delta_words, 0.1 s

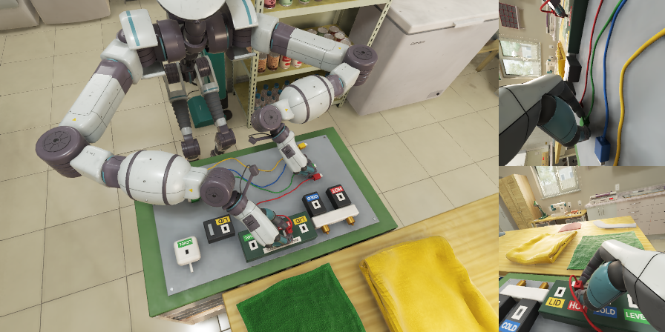R 148 767 257, 67 73 16, 30 -7 -95, 4, tips 22 42 153, 23 77 155, 9 55 81. L 262 815 519, 70 69 21, -29 1 96, 10, tips 21 -37 154, 23 -80 155, 9 -54 93. Base. Camera 840, 4 85 53, 100 -5 0

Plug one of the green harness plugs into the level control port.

R down 3 close 4t501505499i500495499m500500499 L down 1 tipaway 0 close 1t500500500i500501500m500500500
